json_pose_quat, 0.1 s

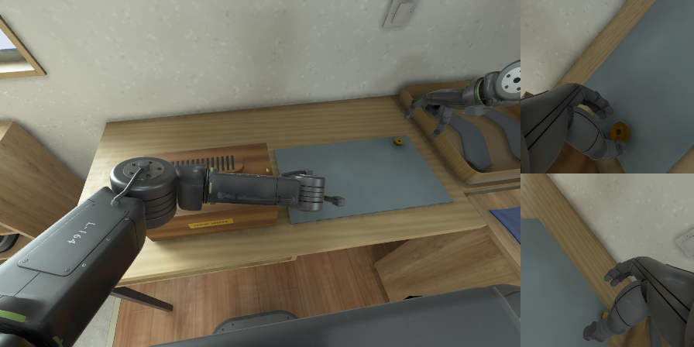R 501 -482 1090, 0 1 -100, 97 26 0, 68, tips 12 -1 105, 20 79 106, 5 80 105, -8 34 56, -18 33 50. L 442 -172 918, 0 0 -100, -98 18 0, 41, tips 13 -12 104, 20 -65 106, 5 -66 105, -8 -34 56, -18 -33 50. Base. Head -9 54. Camera 126 -14 1495, 57 -9 -81, -15 -99 0
{"right": {"position": [0.501, -0.482, 1.090], "rotation": [0.001, -0.609, -0.793, -0.003], "gripper": 0.068, "thumb": [0.012, -0.001, 0.105], "index": [0.020, 0.079, 0.106], "middle": [0.005, 0.080, 0.105], "ring": [-0.008, 0.034, 0.056], "little": [-0.018, 0.033, 0.050]}, "left": {"position": [0.442, -0.172, 0.918], "rotation": [0.001, -0.639, 0.769, -0.001], "gripper": 0.041, "thumb": [0.013, -0.012, 0.104], "index": [0.020, -0.065, 0.106], "middle": [0.005, -0.066, 0.105], "ring": [-0.008, -0.034, 0.056], "little": [-0.018, -0.033, 0.050]}, "base": [0.000, 0.000, 0.000], "head": [-0.150, 0.948]}

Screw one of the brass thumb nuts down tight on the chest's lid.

{"right": {"position": [0.500, -0.482, 1.090]}, "left": {"position": [0.442, -0.171, 0.918], "middle": [0.005, -0.067, 0.105], "ring": [-0.008, -0.034, 0.055], "little": [-0.017, -0.032, 0.050]}, "head": [-0.147, 0.947]}
